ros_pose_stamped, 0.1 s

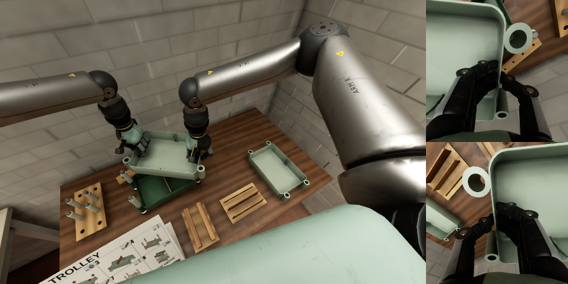R 489 -74 268, 1 0 -100, 40 92 0, 0, tips 0 -8 144, 23 6 146, 0 5 146, -23 6 146. L 592 159 269, 1 0 -100, 39 92 0, 0, tips 0 8 144, 23 -6 146, 0 -6 146, -23 -6 146. Base. Camera 130 -21 830, 59 -17 -79, -28 -96 0
right_pose: {position: {x: 0.4892, y: -0.0740, z: 0.2680}, orientation: {x: 0.203, y: 0.979, z: 0.001, w: 0.003}}
right_gripper: {position: 0.0000}
right_thumb: {thumb_x: 0.0000, thumb_y: -0.0083, thumb_z: 0.1438}
right_index: {index_x: 0.0230, index_y: 0.0056, index_z: 0.1456}
right_middle: {middle_x: 0.0000, middle_y: 0.0055, middle_z: 0.1463}
right_ring: {ring_x: -0.0230, ring_y: 0.0056, ring_z: 0.1460}
left_pose: {position: {x: 0.5920, y: 0.1595, z: 0.2685}, orientation: {x: 0.201, y: 0.980, z: 0.001, w: 0.003}}
left_gripper: {position: 0.0000}
left_thumb: {thumb_x: 0.0000, thumb_y: 0.0082, thumb_z: 0.1440}
left_index: {index_x: 0.0230, index_y: -0.0056, index_z: 0.1461}
left_middle: {middle_x: 0.0000, middle_y: -0.0057, middle_z: 0.1461}
left_ring: {ring_x: -0.0230, ring_y: -0.0057, ring_z: 0.1461}
base: {forward: 0.0000, left: 0.0000, turn_left: 0.000}

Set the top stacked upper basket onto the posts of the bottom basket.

right_pose: {position: {x: 0.5117, y: -0.0651, z: 0.2671}, orientation: {x: 0.138, y: 0.990, z: 0.001, w: 0.003}}
right_thumb: {thumb_x: 0.0000, thumb_y: 0.0288, thumb_z: 0.1148}
right_index: {index_x: 0.0230, index_y: -0.0148, index_z: 0.1343}
right_middle: {middle_x: 0.0000, middle_y: -0.0193, middle_z: 0.1323}
right_ring: {ring_x: -0.0230, ring_y: -0.0180, ring_z: 0.1322}
left_pose: {position: {x: 0.5812, y: 0.1791, z: 0.2665}, orientation: {x: 0.136, y: 0.991, z: 0.001, w: 0.002}}
left_gripper: {position: 0.0006}
left_thumb: {thumb_x: 0.0000, thumb_y: -0.0289, thumb_z: 0.1159}
left_index: {index_x: 0.0230, index_y: 0.0171, index_z: 0.1333}
left_middle: {middle_x: 0.0000, middle_y: 0.0170, middle_z: 0.1332}
left_ring: {ring_x: -0.0230, ring_y: 0.0170, ring_z: 0.1333}
